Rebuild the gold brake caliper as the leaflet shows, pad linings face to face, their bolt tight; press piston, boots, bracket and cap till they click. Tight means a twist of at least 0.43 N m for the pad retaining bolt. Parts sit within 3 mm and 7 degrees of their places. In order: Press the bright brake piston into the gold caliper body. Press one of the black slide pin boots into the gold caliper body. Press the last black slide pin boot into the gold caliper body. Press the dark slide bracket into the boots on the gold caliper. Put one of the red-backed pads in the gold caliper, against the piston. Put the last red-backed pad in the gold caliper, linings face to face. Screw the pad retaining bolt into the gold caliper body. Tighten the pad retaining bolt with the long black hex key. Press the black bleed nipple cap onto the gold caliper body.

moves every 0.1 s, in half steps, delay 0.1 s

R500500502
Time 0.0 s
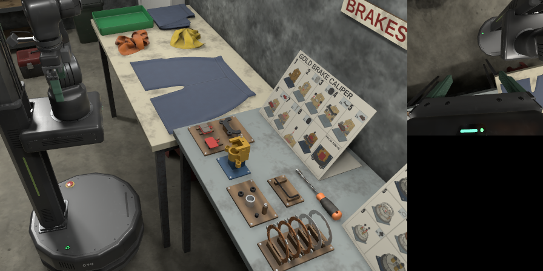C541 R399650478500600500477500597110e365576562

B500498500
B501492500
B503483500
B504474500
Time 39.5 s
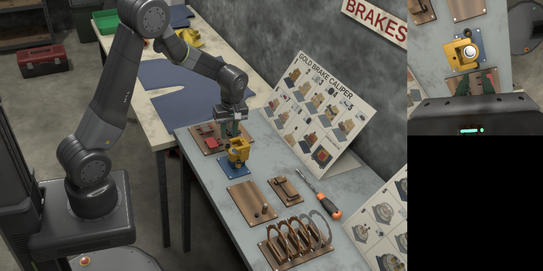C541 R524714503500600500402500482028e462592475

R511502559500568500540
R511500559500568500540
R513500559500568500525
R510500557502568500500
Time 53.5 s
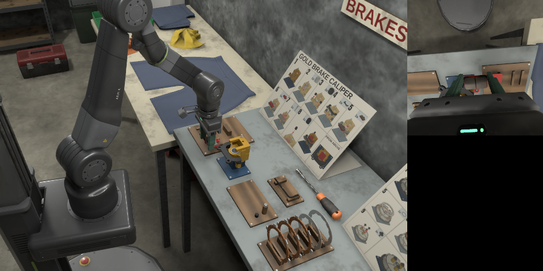C541 R505717492500600501460499592055e452586470

R526498440
R540506478
R539508500
R529506509
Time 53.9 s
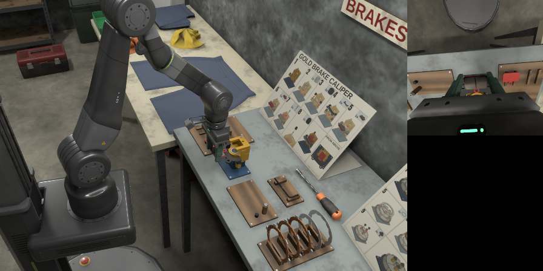C541 R511717481500600500460500592055e455586465

R514502507
R505500503
hold
hold
hold
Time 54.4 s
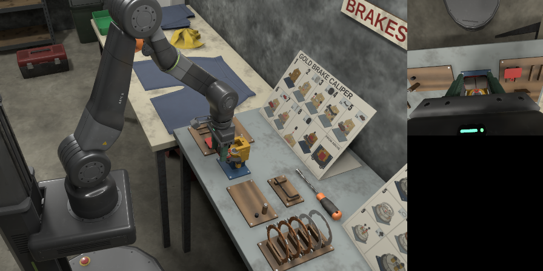C541 R515718483500600500460500592055e458587466

R512500505
R525500510
R528500512500502500500
R523500511
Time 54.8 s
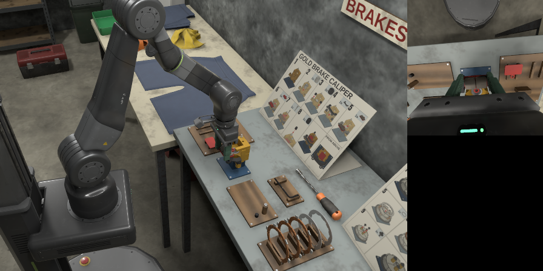C541 R518718484500600500460500592055e460588467

R523500509
R521500509
R512500505
R502502501
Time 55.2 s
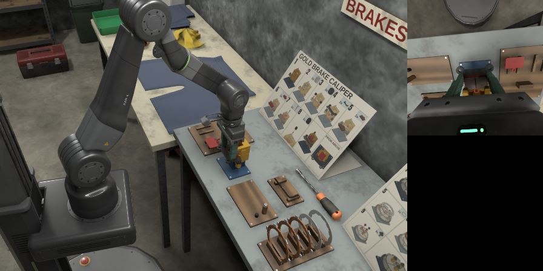C541 R523718486500600500461500592055e464590469

hold
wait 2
R498498499500500500512
hold
hold
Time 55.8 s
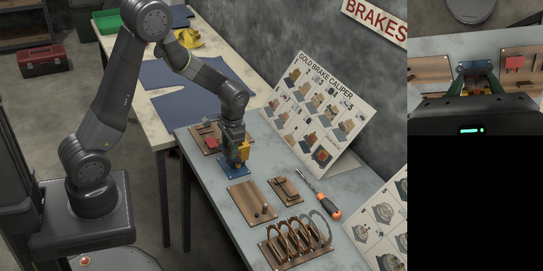C541 R523719486500600500461500592055e464591469

hold
R490498494
R476498487
R472498488
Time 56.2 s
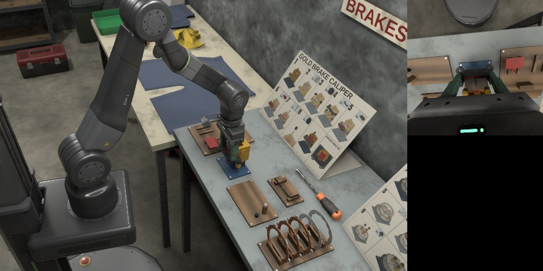C541 R522719486500600500461500592067e464591469

hold
hold
R500500498500500500468
hold
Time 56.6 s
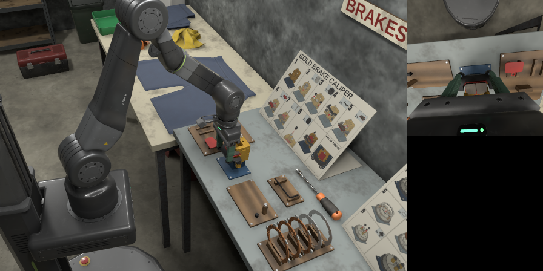C541 R519719485500600500461500592067e462589468

R498498499
hold
hold
hold
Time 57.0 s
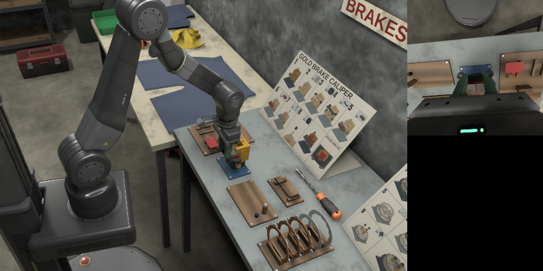C541 R519719485500600500461500592035e462589468

hold
R504498501
R509498504
R512500505
R512500505
R511498503
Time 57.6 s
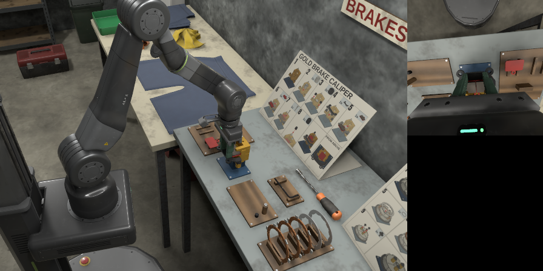C541 R521719486500600500461500592035e463590469

R511498503
hold
hold
hold
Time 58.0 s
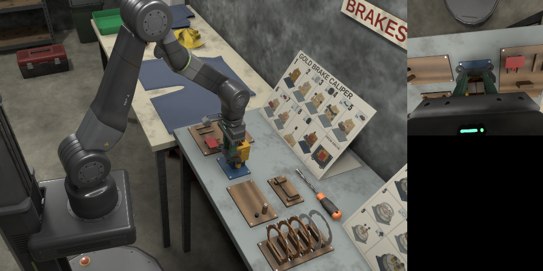C541 R523719486500600500461500592035e464591469

R484482494
R467466492500500500536
R454474520
R448492556
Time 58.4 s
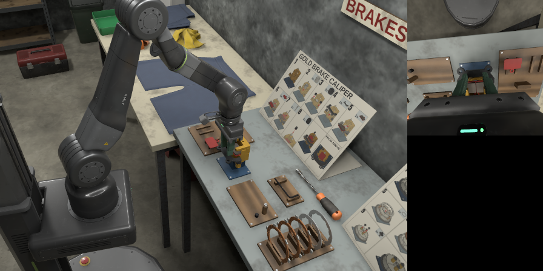C541 R520715486500600500461500592035e460588467

R451508583
R453518592
R458524587
R465526573
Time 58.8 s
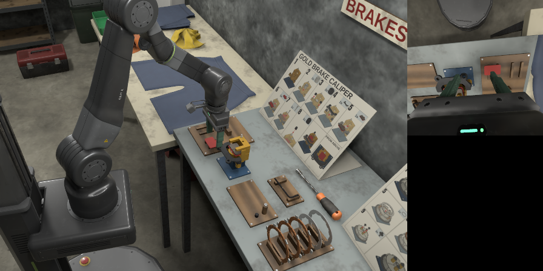C541 R510716502500600499461501592071e455588474

R480536542
R494544516502500500500
R498540500
R499530496
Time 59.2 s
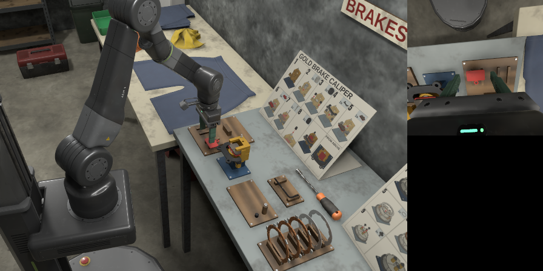C541 R505724512500600499461501592071e456593483

R500514498
R500504498
hold
hold
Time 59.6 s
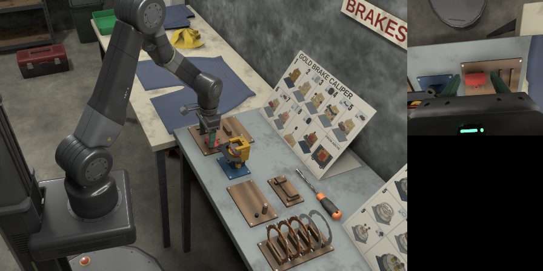C541 R505728512500600500461500592071e458595485

hold
R500508498
R499518496
R499524496
R500526498
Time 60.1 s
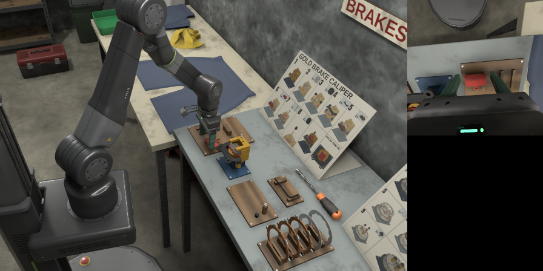C541 R505731512500600500461500592071e459596486

R500518498
hold
hold
R498498499500500500460
